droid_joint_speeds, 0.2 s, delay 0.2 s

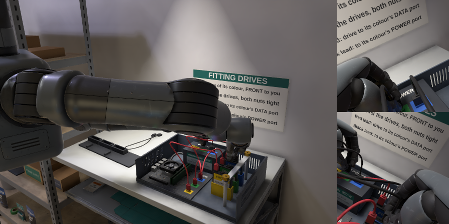R joints 72 65 -95 92 87 -12 26, 670 -174 150, 2 32 -95, 91 39 15, 1, tips 16 36 123, 24 54 124, 6 53 124, -14 42 57. L joints 38 12 -43 75 -1 -65 79, 695 7 131, 19 -25 -95, -94 -33 -10, 1, tips 16 -39 122, 24 -58 124, 6 -56 124, -14 -43 57. Torso joints 712. Base. Camera 9 -790 636, 51 79 -34, 83 -55 -3

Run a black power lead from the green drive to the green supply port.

[-0.07, -0.11, 0.11, -0.18, 0.38, -0.21, -0.35, 1.00, 0.000, 0.000, 0.000, 0.000, 0.000, 0.000, 0.000, 0.000, 0.000, 0.000, 0.000, 0.000, -0.09, 0.02, -0.09, -0.08, -0.21, 0.25, 0.07, 1.00, 0.000, 0.000, 0.000, 0.000, 0.000, 0.000, 0.000, 0.000, 0.000, 0.000, 0.000, 0.000, 0.001, 0.000, 0.000, 0.00]
